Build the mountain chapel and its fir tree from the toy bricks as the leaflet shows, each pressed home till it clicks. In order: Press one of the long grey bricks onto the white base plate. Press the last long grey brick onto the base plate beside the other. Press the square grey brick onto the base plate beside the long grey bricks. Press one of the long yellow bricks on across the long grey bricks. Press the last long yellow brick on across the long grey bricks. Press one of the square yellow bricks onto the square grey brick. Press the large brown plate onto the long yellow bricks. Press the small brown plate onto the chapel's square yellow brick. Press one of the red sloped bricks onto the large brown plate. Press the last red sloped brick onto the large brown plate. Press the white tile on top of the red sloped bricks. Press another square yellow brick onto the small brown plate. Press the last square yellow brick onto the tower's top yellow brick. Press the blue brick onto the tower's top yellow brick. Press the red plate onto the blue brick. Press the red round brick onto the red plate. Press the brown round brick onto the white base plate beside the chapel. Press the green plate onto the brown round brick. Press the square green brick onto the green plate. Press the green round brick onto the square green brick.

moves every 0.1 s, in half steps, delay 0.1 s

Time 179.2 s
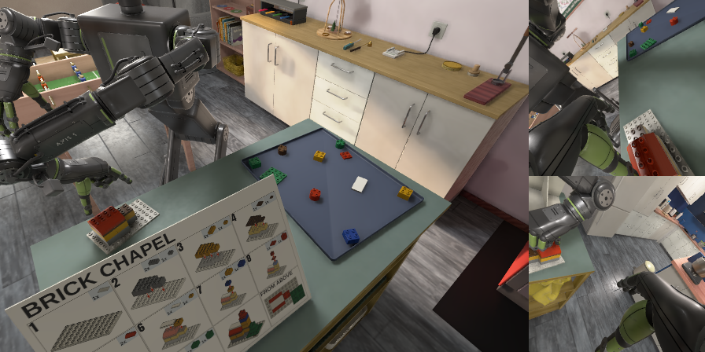C544 R353605408500600499478499402096t515488623i521606624m504606625r487607622l472604602e285561455 L405636372506599508442510419071t515512623i515394624m506456577r490459566l479461560e440572394

hold
L511498503500494500500t500485501i500510501
L527496507500482500500t500484500i500512501
L542496509501470502500t500486499i500513500e556492493
L555500512501458502500t500491493i500511491e575490494
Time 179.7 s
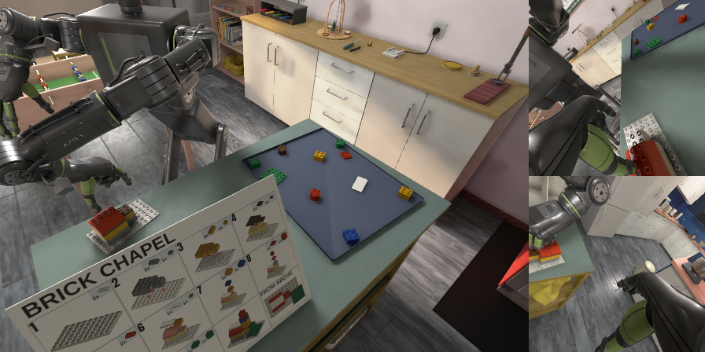C544 R353605408500600499478499402096t515488623i521606624m504606625r487607622l472604602e285561455 L409635373506599509450510414052t515498624i515407626m506456574r490459566l479461560e444571393

L564500513498452501500t500489486i500512484e589486498
L564500515498452501500t501490485i501511484
L563500516501452502500t501489488i501509490
L562500514501452502500t500494497i501504498m500500499l500500499
L562500514500452500500t500498498i501502499m500501500l501500500e589494523
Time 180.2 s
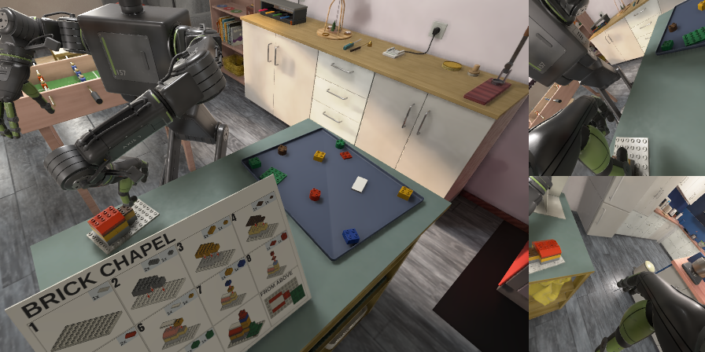C544 R354605408500600499478499402096t515488623i521606624m504606625r487607622l472604602e285561455 L425636376501600509492509401027t516483608i516424608m506456574r490459566l479461560e469568393

L562500514500452500500t500496498i501504498m500500499
L562500514500452500500t501490496i502511496m500500497r500500498l500500498e593510534
L563500516498452501500t500498499i500503499m500499500r499500500l499500500e592516539
L563502516498452501500t500502500i499497501m500500501r500500501l500500501e588512546
L560500514500452500500t500505501e579504551
